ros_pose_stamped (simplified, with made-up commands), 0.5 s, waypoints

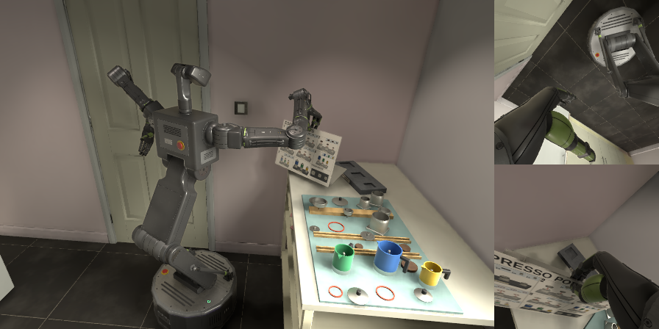R 551 -415 297, 0 1 -100, 90 -44 0, 0, tips 14 44 123, 23 55 125, 6 60 124, -10 43 56, -22 41 51. L 26 379 162, -88 -37 -30, -21 -25 94, 96, tips 15 12 123, 21 -106 124, 4 -106 125, -13 -107 122, -28 -104 102. Base. Camera -905 -1009 785, 74 52 -42, 58 -81 2
right_pose: {position: {x: 0.5512, y: -0.4148, z: 0.2969}, orientation: {x: -0.848, y: -0.530, z: -0.003, w: 0.001}}
right_gripper: {position: 0.0000}
right_thumb: {thumb_x: 0.0145, thumb_y: 0.0440, thumb_z: 0.1228}
right_index: {index_x: 0.0231, index_y: 0.0545, index_z: 0.1252}
right_middle: {middle_x: 0.0060, middle_y: 0.0595, middle_z: 0.1238}
right_ring: {ring_x: -0.0105, ring_y: 0.0431, ring_z: 0.0557}
right_little: {little_x: -0.0221, little_y: 0.0415, little_z: 0.0506}
left_pose: {position: {x: 0.0257, y: 0.3792, z: 0.1616}, orientation: {x: 0.702, y: -0.394, z: -0.366, w: 0.467}}
left_gripper: {position: 0.0960}
left_thumb: {thumb_x: 0.0150, thumb_y: 0.0120, thumb_z: 0.1231}
left_index: {index_x: 0.0211, index_y: -0.1057, index_z: 0.1242}
left_middle: {middle_x: 0.0040, middle_y: -0.1062, middle_z: 0.1253}
left_ring: {ring_x: -0.0125, ring_y: -0.1069, ring_z: 0.1215}
left_little: {little_x: -0.0281, little_y: -0.1044, little_z: 0.1022}
base: {forward: 0.0000, left: 0.0000, turn_left: 0.000}

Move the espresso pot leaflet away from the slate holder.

right_pose: {position: {x: 0.5976, y: -0.3608, z: 0.2975}, orientation: {x: -0.652, y: -0.758, z: -0.008, w: -0.001}}
right_thumb: {thumb_x: 0.0181, thumb_y: 0.0614, thumb_z: 0.1152}
right_index: {index_x: 0.0215, index_y: 0.0432, index_z: 0.1205}
right_middle: {middle_x: 0.0054, middle_y: 0.0546, middle_z: 0.1211}
right_ring: {ring_x: -0.0103, ring_y: 0.0425, ring_z: 0.0559}
right_little: {little_x: -0.0214, little_y: 0.0410, little_z: 0.0509}
left_pose: {position: {x: 0.0259, y: 0.3796, z: 0.1615}, orientation: {x: 0.702, y: -0.394, z: -0.366, w: 0.467}}
base: {forward: -0.0001, left: -0.0003, turn_left: 0.000}
